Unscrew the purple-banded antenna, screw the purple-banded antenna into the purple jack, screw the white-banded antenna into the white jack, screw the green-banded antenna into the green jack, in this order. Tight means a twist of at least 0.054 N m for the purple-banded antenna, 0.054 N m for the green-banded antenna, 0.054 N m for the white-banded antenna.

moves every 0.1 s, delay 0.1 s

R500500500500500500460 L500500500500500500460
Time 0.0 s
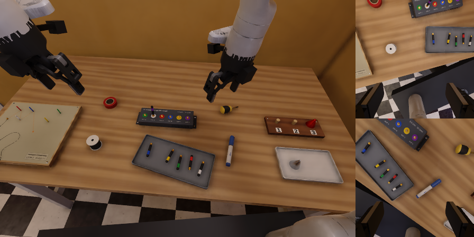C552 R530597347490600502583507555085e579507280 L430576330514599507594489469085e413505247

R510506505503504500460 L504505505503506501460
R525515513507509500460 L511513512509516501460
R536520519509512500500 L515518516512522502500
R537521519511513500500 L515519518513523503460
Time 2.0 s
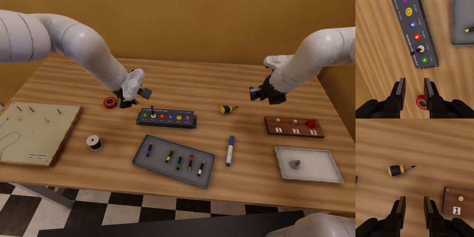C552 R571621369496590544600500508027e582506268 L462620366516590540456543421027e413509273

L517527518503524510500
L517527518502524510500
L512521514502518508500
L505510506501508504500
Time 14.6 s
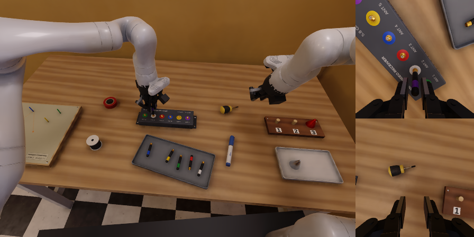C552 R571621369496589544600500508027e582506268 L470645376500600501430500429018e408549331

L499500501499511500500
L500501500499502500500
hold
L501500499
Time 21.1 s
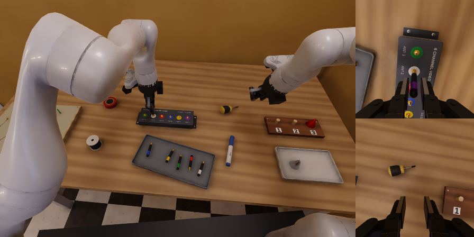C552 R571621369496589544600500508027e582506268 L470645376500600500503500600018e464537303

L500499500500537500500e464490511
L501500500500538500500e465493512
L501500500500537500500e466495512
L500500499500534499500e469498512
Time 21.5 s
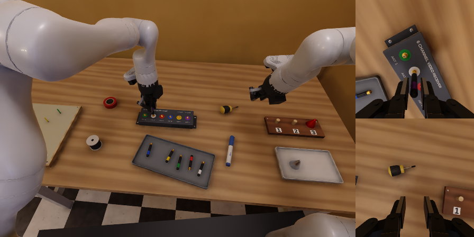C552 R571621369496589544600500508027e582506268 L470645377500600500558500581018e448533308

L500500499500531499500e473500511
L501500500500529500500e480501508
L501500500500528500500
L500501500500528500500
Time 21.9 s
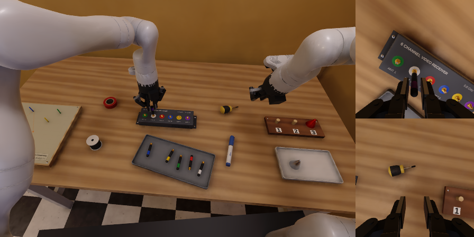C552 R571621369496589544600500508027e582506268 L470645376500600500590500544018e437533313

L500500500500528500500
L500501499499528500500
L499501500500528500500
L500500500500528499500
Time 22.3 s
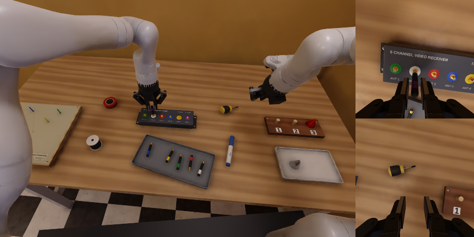C552 R571621369496590544600500508027e582506268 L470645376500600500600500502018e433533315

L501500499500528500500
L500500500500528500500
L500500500500529500500
L499500501500529500500
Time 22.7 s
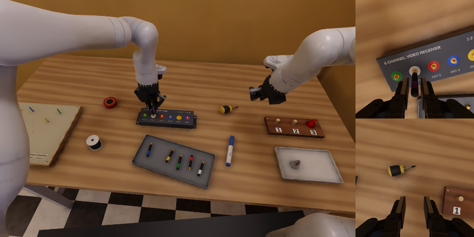C552 R571621369496590544600500508027e582506268 L470645376500600500591500458018e429534317

L500500499499528500500
L500501500500528500500
L501500500500528500500
L500500500500528500500
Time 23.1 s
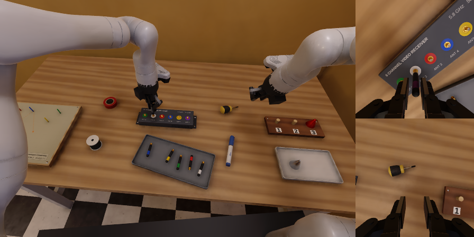C552 R571621369496590544600500508027e582506268 L470645376500600500563500423018e426535318

L499500501500528500500
L499500500500528500500
L500500500500528499500
L500500499499528500500
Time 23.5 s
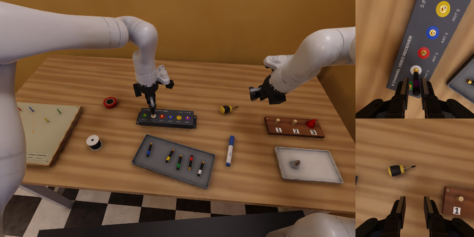C552 R571621369496590544600500508027e582506268 L470645376500600501524501403018e423537320

L500501500499528500500
L501501500500530500500e485510510
L499500500500533500500e476516515
L500500500500535500500e474522519
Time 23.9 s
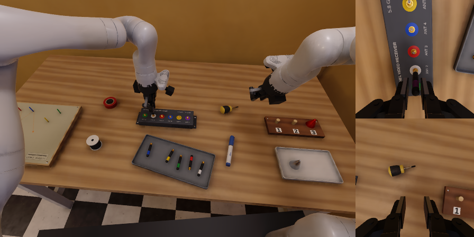C552 R571621369496589544600500508027e582506268 L470645376500600500478500403018e418540323

L501500501500535500500e475526520
L500500500500535500500e478528520
L499501500500534500500e480531519
L500501500500526500500e487525515
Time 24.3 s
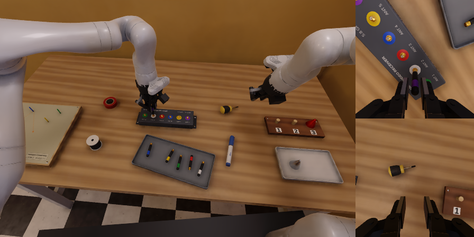C552 R571621369496589544600500508027e582506268 L470645376500600500429500429018e407550332

Le496512507
hold
L500500500500500500500
L500500500500500500489
hold
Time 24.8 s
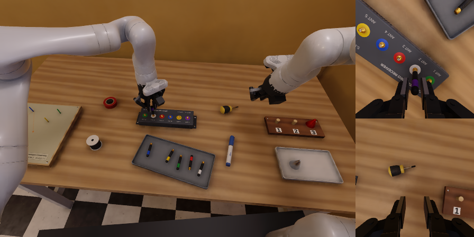C552 R571621369496590544600500508027e582506268 L470645377500600500419501442018e403557335

hold
hold
hold
hold
hold
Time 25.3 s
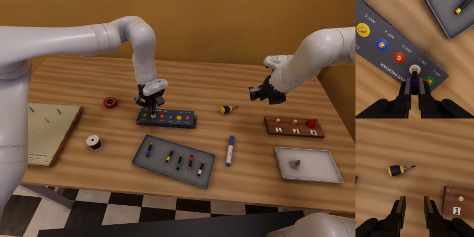C552 R571621369496590544600500508027e582506268 L470645376500600500419500442009e403557335

L500500500500500500497
L501500499500492500500e505493496
L501500499499478500500e512480489
L501500499499469500500e519473483
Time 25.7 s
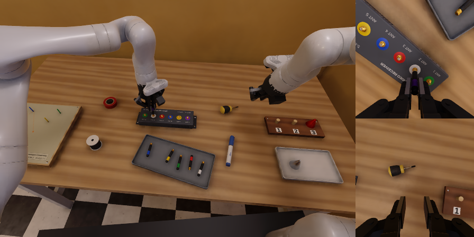C552 R571621369496590544600500508027e582506268 L470645376500600500422500437008e404555335

L501500499500466500500e522471481
L501500499501464501500e525473480
L501500500500464501500e528476480
L501500500500464500500e531478480
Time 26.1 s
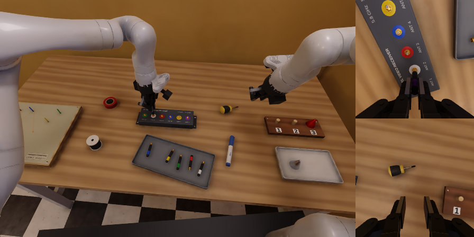C552 R571621369496590544600500508027e582506268 L470645376500600500470500404008e416541325

L501500500501463500500e532481480
L501500500501462501500e533484481
L501500501501462501500e535488482
L501500501501462501500e535491482
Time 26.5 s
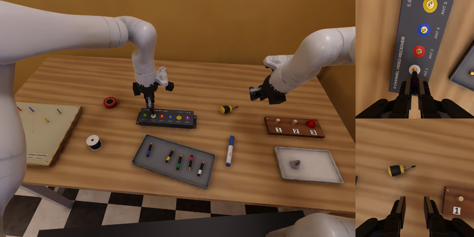C552 R571621369496590544600500508027e582506268 L470645376500600499528499404008e430534316

L501500501501463501500e535494484
L501500502501466501500e533497486
L501500502501469500500e528499488
L501500502501471500500e520500492
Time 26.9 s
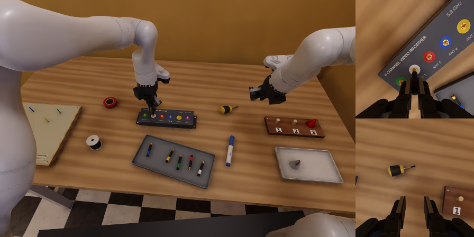C552 R571621369496590544600500508027e582506268 L470645376500600499571499429008e440532311

L501500502501472501500
L500500503501472501500
L500500503500472500500
L500500503500472500500
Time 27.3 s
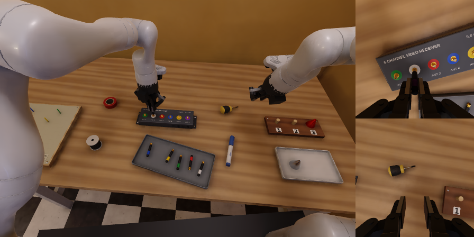C552 R571621369496590544600500508027e582506268 L470645376500600500594500467008e447532308

L500500503501471501500
L499500503501471501500
L499500503501472500500
L499500503501472500500
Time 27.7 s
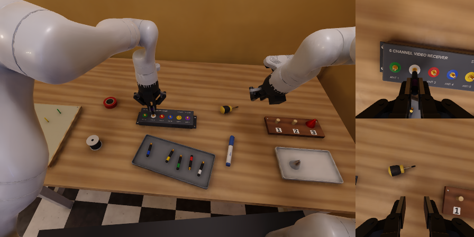C552 R571621369496590544600500508027e582506268 L470645376500600499599500512008e451533307

L499500503500472501500
L499500503500472501500
L498500503501471500500
L498500503501471500500
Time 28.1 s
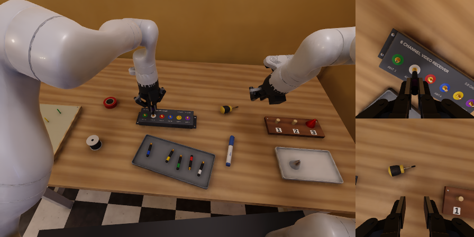C552 R571621369496590544600500508027e582506268 L470645376500600499585500553008e454534306

L498500503500471501500
L498500502500471501500
L498500502501472501500
L497500502501472501500
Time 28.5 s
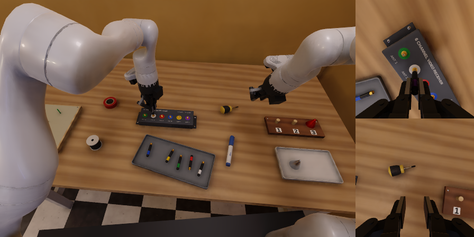C552 R571621369496590544600500508027e582506268 L471645376500600499553500585008e458535305

L497500502500472501500e511505498
L497500502500472500500e511506498
L497500501500472501500
L497500501500472501500
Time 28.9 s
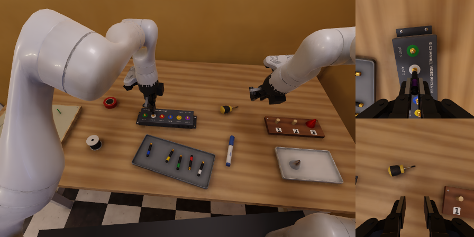C552 R571621369496590544600500508027e582506268 L471645376501600500512500599008e463536303

L497500501500472501500
L497500501500472501500e514508498
L497500501500472501500e521513496
L497500500500470501500e527519496
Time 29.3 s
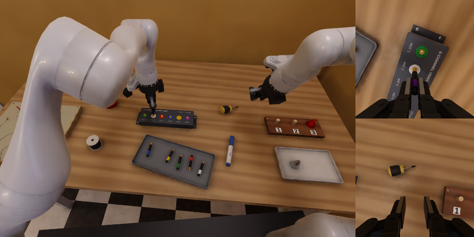C552 R571621369496590544600500508027e582506268 L471645376501600500468500595008e468539302

L497500500500467501500e531524496
L497500500500466501509e531528497
L498500500500477501500e521521499
hold
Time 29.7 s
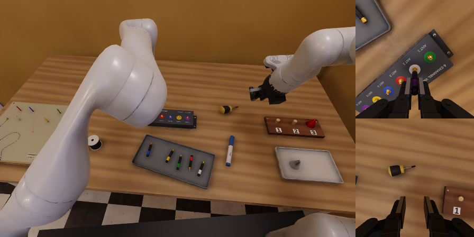C552 R571621369496590544600500508027e582506268 L470645376501600500424500565008e482550300

L498500500500499501500
hold
hold
L500501499
hold
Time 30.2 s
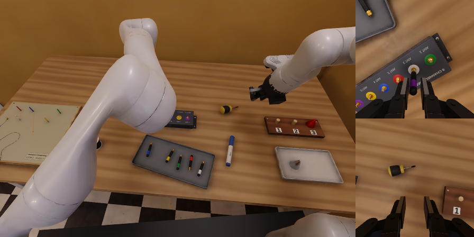C552 R571621369496590544600500508027e582506268 L470645377500600501422500562018e482550300

hold
L500501500499515500500e487488502
L499500500499530500500e473476504
L499498500500535500500e468473504
L501499499500537500500e466475505
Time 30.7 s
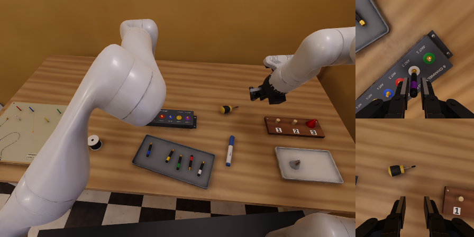C552 R571621369496590544600500508027e582506268 L470645376500600500438500578018e476545301

L501500500500538500500e465479507
L499499501501538500500e464482508
L501499500501538500500e464485509
L501499500500538500500e464489511
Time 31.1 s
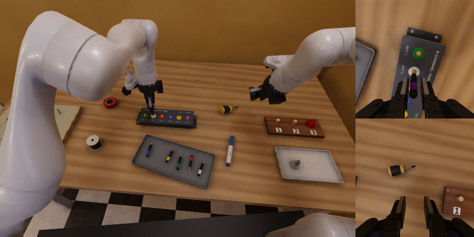C552 R571621369496589544600500508027e582506268 L470645376500600500492500600018e461536304

L500499500500535500500e467493511
L500499500500531499500e470495510
L501500499500529499500e473498510
L500500500500529500500e477499509
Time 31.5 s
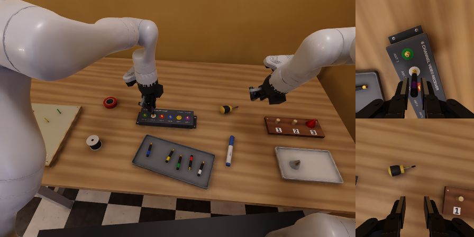C552 R571621369496589544600500508027e582506268 L470645376500600500551500586018e443532310

L500500500500528500500e484500507
L500501500500528500500
L500501500500528500500
L500500500500528500500
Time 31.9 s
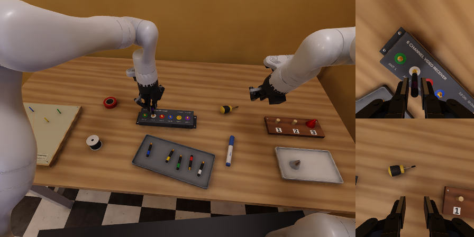C552 R571621369496589544600500508027e582506268 L470645376500600500580500560018e439532312

L500501500500528500500
L500501500500528500500
L500500499499529500500
L500500499499529500500
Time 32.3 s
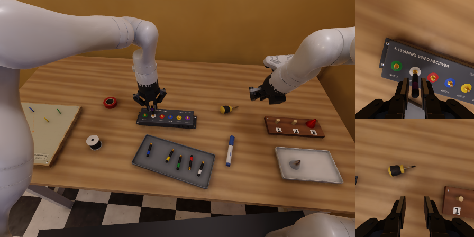C552 R571621369496590544600500508027e582506268 L470645376500600500598500520018e435533314

L500500500500528499500
L500500500500528499500
L499500500500528500500
L500500500500528500500
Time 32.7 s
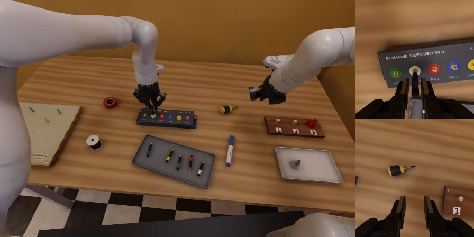C552 R571621369496590544600500508027e582506268 L470645376500600500597500475018e431533316

L500500500500528500500
L500500500500528500500
L500500500500528500500
L500500500500529500500
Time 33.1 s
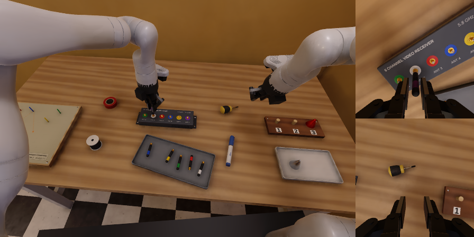C552 R571621369496590544600500508027e582506268 L470645376500600500576500436018e428534317

L501501500500529500500
L500500501500528500500
L500500500500528500500
L500500500500528500500
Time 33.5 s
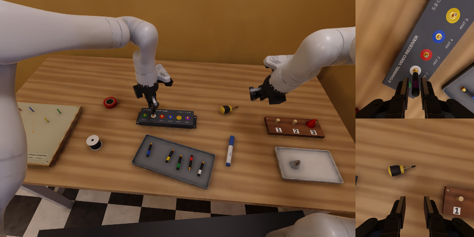C552 R571621369496590544600500508027e582506268 L470645376500600500541500409018e425536319

L500500500499529500500
L500500500500529500500
L499501500500530500500e484509510
L500501499499534500500e475517517
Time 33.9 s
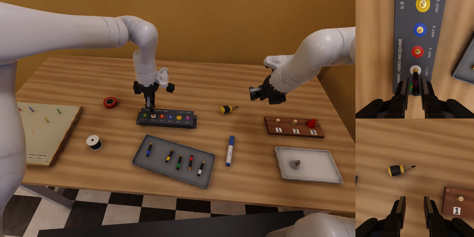C552 R571621369496590544600500508027e582506268 L470645376500600500496500400018e421537321

L500500500500537500500e472523520
L500499501500536500500e474525520
L500500500500535500500e477528520
L500501500500534500500e480530520
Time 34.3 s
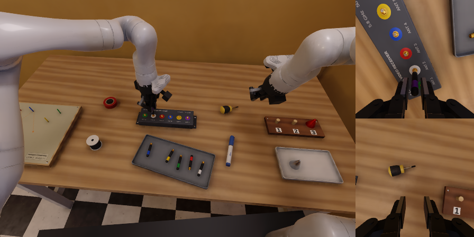C552 R571621369496589544600500508027e582506268 L470645376500600500444500417018e410546329

L500501500499524500500e488524514
L500501501499510500500e496511507
L500501500e500503502
L501501499500500500489
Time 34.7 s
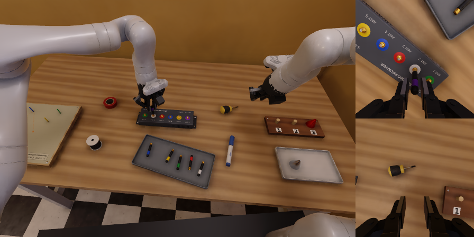C552 R571621369496589544600500508027e582506268 L470645377500600500419500442018e404556335

hold
hold
hold
hold
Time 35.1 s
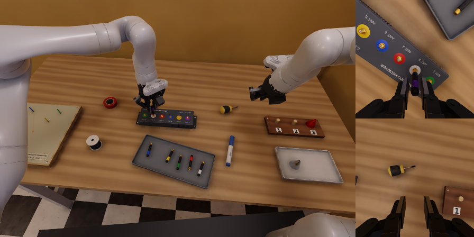C552 R571621369496590544600500508027e582506268 L470645376500600500418500442018e404556335

hold
hold
L500500500500490500500e505491495
L500500500500476500497e513478487
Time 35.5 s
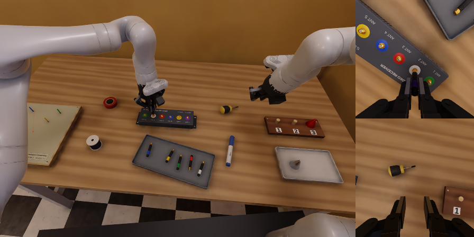C552 R571621369496590544600500508027e582506268 L470645376500600500420500440009e405554334

L500500500500468500500e519472482
L500500500500465501497e524472481
L500500500501463501500e527473479
L500500500501463501500e530475479
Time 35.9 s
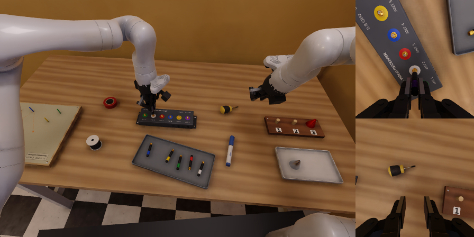C552 R571621369496590544600500508027e582506268 L470645376501600499452499412009e411545328

L500500500500463501500e532479480
L500500500500462501500e533483480
L500500500501462501500e534486481
L500500501501463501500e534489482
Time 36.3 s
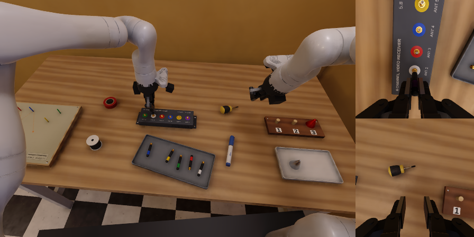C552 R571621369496590544600500508027e582506268 L470645376501600499510499400009e424536319

L500500501500463501500e535493483
L500500501500463501500e535496484
L500500501501467501500e532498486
L500500501501471501500e526500489
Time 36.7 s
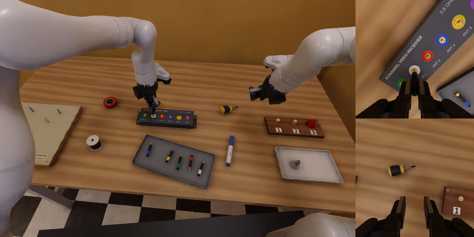C552 R571621369496590544600500508027e582506268 L470645376501600499563499423009e439532312

L500500501500472501500e518502493
L500500502500472501500
L500500502500472501500
L500500502500472501500
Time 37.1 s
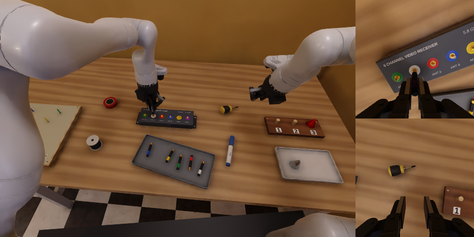C552 R571621369496590544600500508027e582506268 L470645376501600500591499459009e447532308

L500500502501471501500
L500500502501471500500
L499500502500472500500
L499500502500472501500
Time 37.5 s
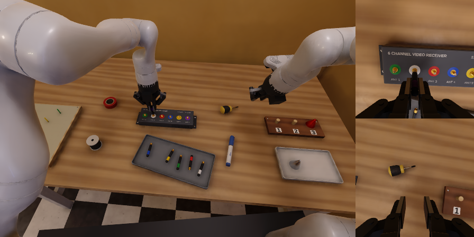C552 R571621369496590544600500508027e582506268 L470645376500600500600500503009e451533307

L499500502501472501500
L499500502500472500500
L499500502500472500500
L499500502501472501500
